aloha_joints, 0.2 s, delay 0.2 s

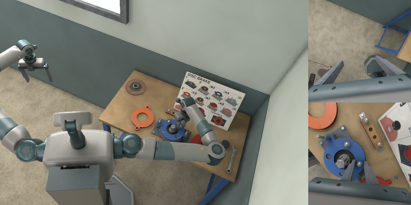R joints 103 102 -104 120 -93 90 -1, 349 -588 62, 0 0 -100, 35 -94 0, 34. L joints 118 50 -103 97 -71 96 -133, 595 323 270, 0 0 -100, 0 -100 0, 128. Torso joints 671. Base. Camera -464 -218 1442, 59 -12 -80, -8 -99 8
[2.063, 0.865, -1.802, 1.695, -1.240, 1.679, -2.329, 1.00, 1.792, 1.774, -1.820, 2.100, -1.630, 1.564, -0.026, 0.27, 0.671, 0.000, 0.000, 0.000]

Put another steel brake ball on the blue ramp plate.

[2.063, 0.864, -1.802, 1.694, -1.240, 1.679, -2.329, 1.00, 1.826, 1.734, -1.707, 2.052, -1.556, 1.692, -0.035, 0.29, 0.671, 0.000, 0.000, 0.000]
